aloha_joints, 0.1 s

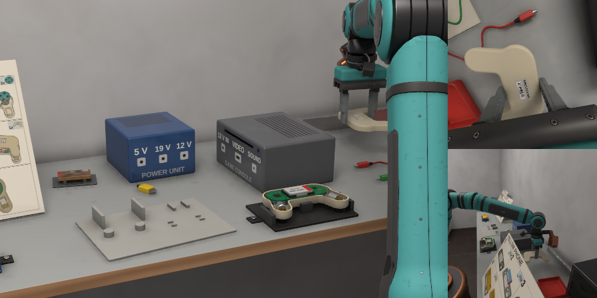R joints 25 20 83 0 77 -17, 775 -339 81, 0 0 -100, 15 99 0, 57. Camera -591 572 542, 87 -37 -32, -39 -92 1
[0.442, 0.341, 1.450, -0.004, 1.347, -0.294, 0.52]

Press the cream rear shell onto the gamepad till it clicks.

[0.405, 0.252, 1.494, -0.003, 1.394, -0.039, 0.48]
